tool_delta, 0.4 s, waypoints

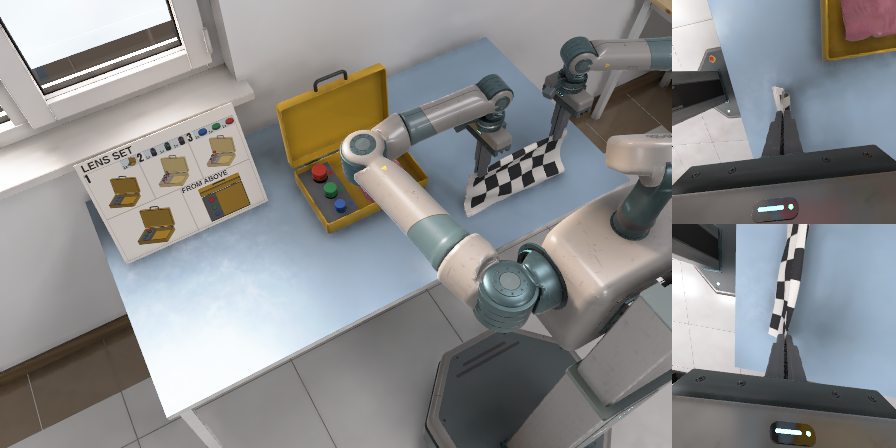R 561 1290 1105, 5 100 -8, -48 9 87, 2. L 342 1291 986, 4 100 -8, -47 10 88, 2. Base. Camera 1432, -2 84 54, 100 3 0

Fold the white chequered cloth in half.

R500561549514501500503 L500562549514500500498 B500500500
